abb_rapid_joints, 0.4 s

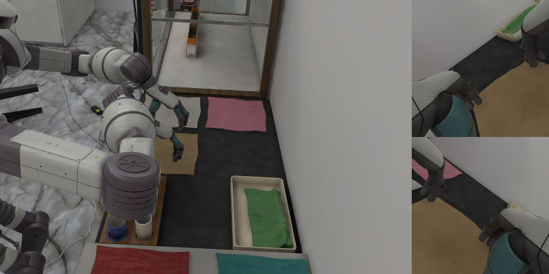R joints 117 35 -98 129 45 -94 106, 607 -14 60, 1 0 -100, 99 -17 1, 88, tips 21 4 154, 30 112 155, 6 112 155. L joints 73 51 -45 127 45 -81 40, 657 165 61, 0 0 -100, -95 31 0, 88, tips 21 -4 154, 30 -112 155, 6 -112 155. Torso joints 386. Base. Camera 483 -1104 927, 21 79 -58, 97 -22 5
T_ROB_R: MoveAbsJ [117.1,34.7,-98.4,129.4,45.0,-94.3,105.7], vmax, fine, tool0;
T_ROB_R: g_MoveTo 87.7;
T_ROB_R: Set_thumb [21.0,4.1,153.6];
T_ROB_R: Set_index [29.9,112.1,154.6];
T_ROB_R: Set_middle [5.8,112.3,154.6];
T_ROB_L: MoveAbsJ [73.1,51.4,-44.8,126.5,45.2,-80.9,40.1], vmax, fine, tool0;
T_ROB_L: g_MoveTo 88.0;
T_ROB_L: Set_thumb [21.1,-3.7,153.5];
T_ROB_L: Set_index [29.7,-111.9,154.7];
T_ROB_L: Set_middle [5.9,-112.2,154.6];
Set_torso [385.8];
Set_base [0.0,0.0,0.0];

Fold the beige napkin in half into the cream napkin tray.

T_ROB_R: MoveAbsJ [115.9,34.6,-99.1,129.1,43.3,-93.9,106.0], vmax, fine, tool0;
T_ROB_R: g_MoveTo 87.8;
T_ROB_R: Set_index [29.8,112.3,154.6];
T_ROB_R: Set_middle [5.9,112.5,154.6];
T_ROB_L: MoveAbsJ [71.8,51.3,-45.2,126.2,43.9,-79.7,40.1], vmax, fine, tool0;
T_ROB_L: g_MoveTo 87.6;
T_ROB_L: Set_thumb [21.2,-4.2,153.5];
T_ROB_L: Set_index [29.7,-112.1,154.7];
T_ROB_L: Set_middle [6.0,-111.9,154.6];
